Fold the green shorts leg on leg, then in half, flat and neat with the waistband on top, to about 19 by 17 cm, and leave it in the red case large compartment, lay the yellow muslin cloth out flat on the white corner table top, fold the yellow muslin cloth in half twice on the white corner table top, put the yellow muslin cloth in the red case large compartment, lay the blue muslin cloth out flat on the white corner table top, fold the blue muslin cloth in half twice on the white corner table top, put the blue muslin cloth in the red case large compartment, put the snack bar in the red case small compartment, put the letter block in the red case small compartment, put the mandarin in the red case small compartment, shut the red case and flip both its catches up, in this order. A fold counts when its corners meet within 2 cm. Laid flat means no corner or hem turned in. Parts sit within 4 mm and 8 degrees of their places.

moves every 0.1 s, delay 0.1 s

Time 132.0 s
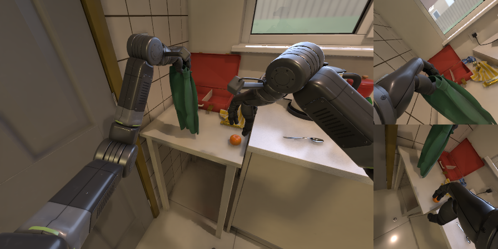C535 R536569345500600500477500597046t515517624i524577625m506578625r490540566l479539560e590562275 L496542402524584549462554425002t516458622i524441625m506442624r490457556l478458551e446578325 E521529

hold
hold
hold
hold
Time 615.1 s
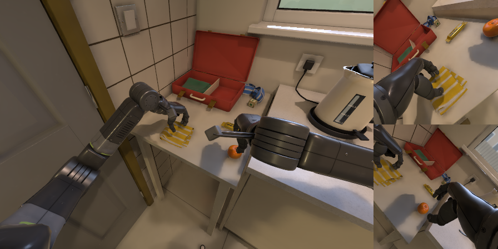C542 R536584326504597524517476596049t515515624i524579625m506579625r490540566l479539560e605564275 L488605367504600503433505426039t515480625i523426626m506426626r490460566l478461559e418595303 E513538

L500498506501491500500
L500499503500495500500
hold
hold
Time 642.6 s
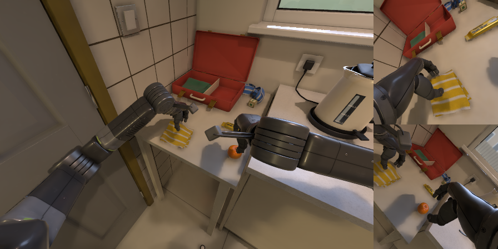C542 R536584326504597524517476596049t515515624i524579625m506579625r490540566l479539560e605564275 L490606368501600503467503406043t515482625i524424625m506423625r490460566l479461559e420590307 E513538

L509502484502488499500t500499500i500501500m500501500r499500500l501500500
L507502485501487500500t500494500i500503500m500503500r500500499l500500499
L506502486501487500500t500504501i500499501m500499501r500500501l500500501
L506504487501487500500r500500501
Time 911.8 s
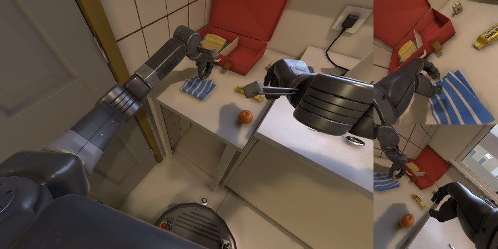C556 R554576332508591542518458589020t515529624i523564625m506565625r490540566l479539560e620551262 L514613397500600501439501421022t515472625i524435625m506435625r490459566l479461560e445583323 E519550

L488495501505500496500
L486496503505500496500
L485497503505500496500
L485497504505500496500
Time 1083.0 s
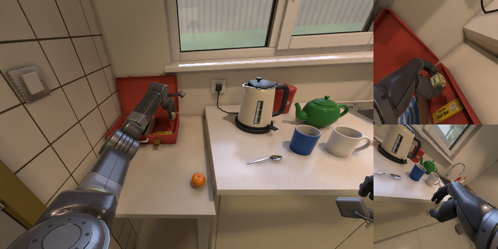C532 R594581296525591534554458573020t515529624i523564625m506565625r490540566l479539560e625556205 L476602443501600508489508401029t515477624i523432625m507432625r490458556l478459551e446576343 E543528

L497523500501498500500
L498524500500498501500
L499522499
L500517499
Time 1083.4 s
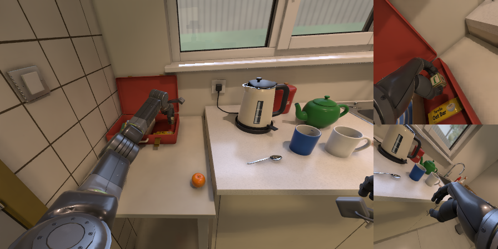C532 R594581296525591534554458573020t515529624i523564625m506565625r490540566l479539560e625556205 L474612444500600508492508401029t515477624i523432625m507432625r490458556l478459551e446579343 E543528

L500513498
L500508498501500499500
hold
hold
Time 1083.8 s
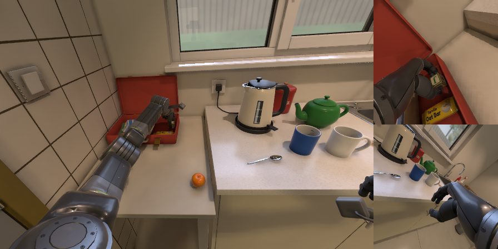C532 R594581296525591534554458573020t515529624i523564625m506565625r490540566l479539560e624556205 L474617444501600509492509401029t515477624i523432625m507432625r490458556l478459551e445582342 E543528

hold
hold
Lt500489498i500505499m499505499r500499500
L499499499
L499500499
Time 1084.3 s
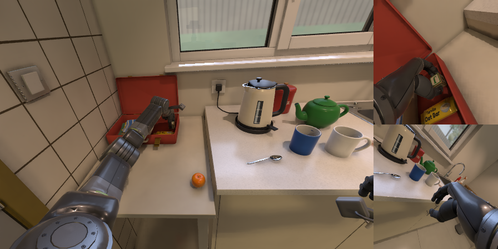C532 R594581296525591534554458573020t515529624i523564625m506565625r490540566l479539560e624556205 L474617444501600509492509401030t515477624i524432625m506432625r490458556l478459551e445582342 E543528

L500501499
L500502498
L500502498
L500501498
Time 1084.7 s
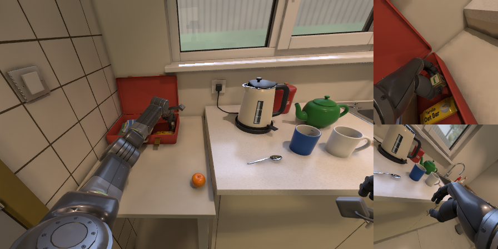C532 R594581296525591534554458573020t515529624i523564625m506565625r490540566l479539560e625556205 L474619444501600509492509401030t515477624i524432625m506432626r490457556l478459551e445582342 E543528

L500501499
L500501499500499501500
L500501498
L500501498
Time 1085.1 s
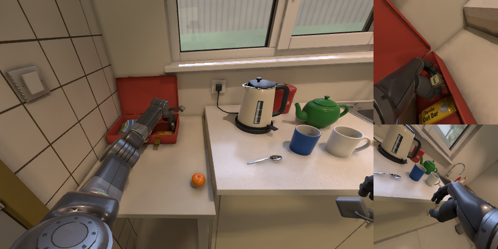C532 R594581297525591534554458573020t515529624i523564625m506565625r490540566l479539560e625556205 L474620444500600509493509401030t515477624i524432625m506432626r490457556l478459551e446582342 E543528

L500501498
L500498499
hold
hold
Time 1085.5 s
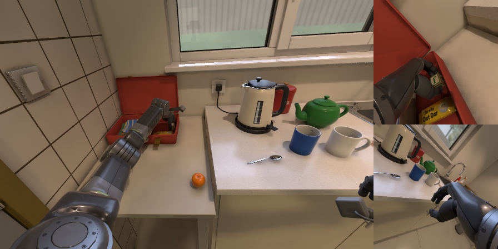C532 R594581297525591534554458573020t515529624i523564625m506565625r490540566l479539560e624556205 L474620444500600509493509401029t515476624i524432625m506432626r490457556l478459551e446582342 E543528

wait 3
Lt501494499i499503499m500503499
Lt500499500i500501500m500501500
Lt500501500i500499500m500499500
Lt500501500i500498500m500498500
Lt500502500i500498500m500498500
Lt500502500i500497500m500497500
Lt500505500i500494500m500493500r500501502l500501502
Lt500504500m500495500r500503503l501503503
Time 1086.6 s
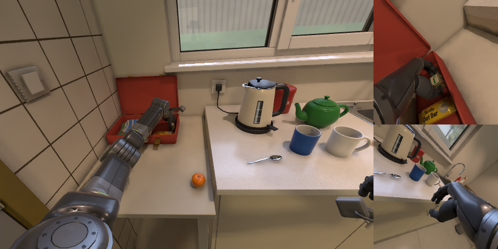C532 R594581297525591534554458573020t515529624i523564625m506565625r490540566l479539560e625556205 L474620444500600509493509401037t514480624i524428625m506428626r490457556l478459551e446582342 E543528

Lr500502506l500502505
Lm500499499r500501504
Lt501500500r500500503l501500503
Lr500500502l501500502
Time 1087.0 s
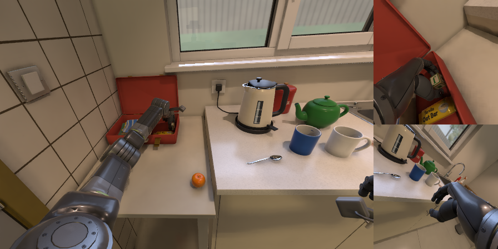C532 R594581296525591534554458573020t515529624i523564625m506565625r490540566l479539560e625556205 L474620444500600509493509401044t515483624i524424625m506424625r490460562l478461557e446582342 E543528

Lr500500502
Lr500500502l500500502
Lr500500502
hold
L500493498
L500486498500501499500
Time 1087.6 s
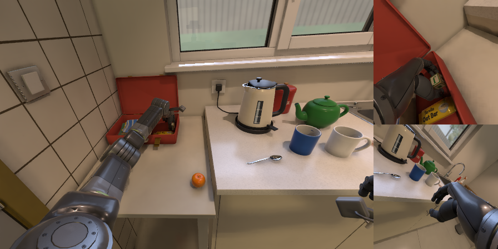C532 R594581297525591534554458573020t515529624i523564625m506565625r490540566l479539560e625556205 L474619444500600509493509401044t515483624i524424625m506423625r490460566l479461560e446582342 E543528

L500478498
L500473498
L501467497499500500500
L502465494499501500500t500502500i500498500m500498500
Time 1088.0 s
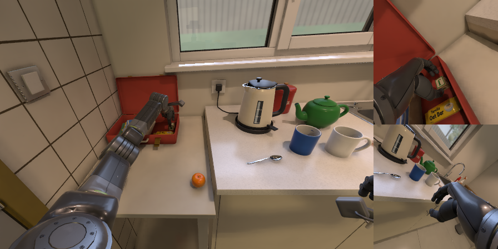C532 R594581296525591534554458573020t515529624i523564625m506565625r490540566l479539560e625556205 L474608443501600508492508401045t515483624i524423625m506423625r490460566l479461560e445579343 E543528

L504465487498502500500t500507500i500493500m500493500
L505467481498503500500t500513500i500488500m500488500
L506476477498503500500t500514500i500486500m500486500
L506487475498503500500t500510500
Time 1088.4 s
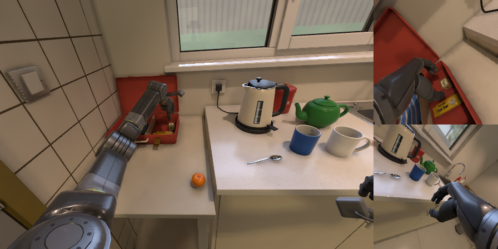C532 R594581296525591534554458573020t515529624i523564625m506565625r490540566l479539560e624556205 L476597437501600506489506401069t515495625i524411626m506411625r490460566l479461560e442576342 E543528

L508495474497504500500
L509497472497504500500
L511499470498504501500
L511499468498504501500
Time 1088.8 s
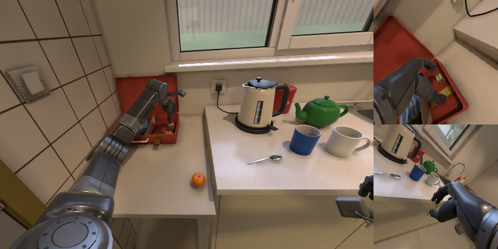C532 R594581297525591534554458573020t515529624i523564625m506565625r490540566l479539560e625556205 L480596426501600503484503401078t515500624i524407626m506407625r490460566l479461560e435579340 E543528

L512499466497504500500
L512499465497504500500e483500493
L513499464498505500500
L513499464498505500500
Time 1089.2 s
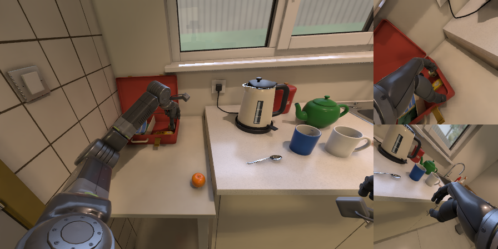C532 R594581297525591534554458573020t515529624i523564625m506565625r490540566l479539560e625557205 L485597412500600501478501402078t515500625i524407626m506407625r490460566l479461560e428579337 E543528

L513499464497504500500
L513499464497504500500
L512499465498504500500
L511499466498504500500
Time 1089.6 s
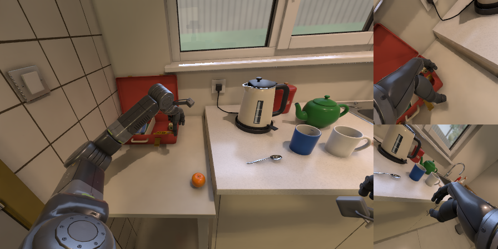C532 R594581297525591534554458573020t515529624i523564625m506565625r490540566l479539560e625556205 L490597398500600498472498404078t515500625i524407626m506407625r490460566l479461560e423579334 E543528

L511500467498504501500
L512500467498504501500
L512501466498504500500
L512501466498504500500
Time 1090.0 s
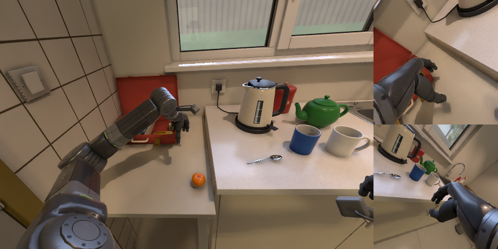C532 R594581297525591534554458573020t515529624i523564625m506565625r490540566l479539560e625556205 L494597385499600496467496406078t515500625i524407626m506407625r490460566l479461560e421579333 E543528

L511503466499504500500
L512503467499504500500
L512504466499504501500
L512504466498504501500
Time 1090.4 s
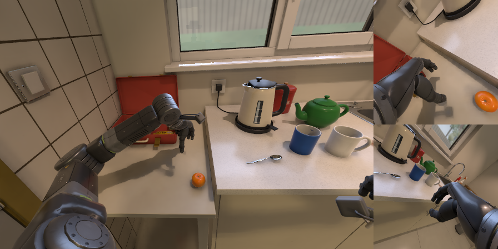C532 R594581297525591534554458573020t515529624i523564625m506565625r490540566l479539560e625556205 L499599372498600495462494408078t515500625i524407626m506407625r490460566l479461560e420580332 E543528

L511505467498503501500
L510506467498503500500
L510507468499504500500
L508507469499504500500
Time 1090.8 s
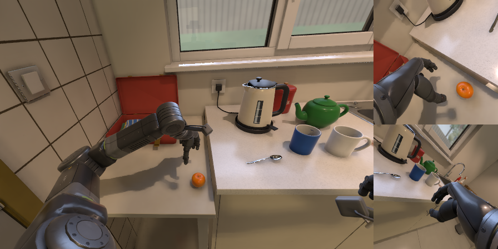C532 R594581297525591534554458573020t515529624i523564625m506565625r490540566l479539560e624556205 L503602359497600493458492410078t515500625i524407626m506407625r490460566l479461560e421582332 E543528

L508509471
L507511473
L505512478
L503510483
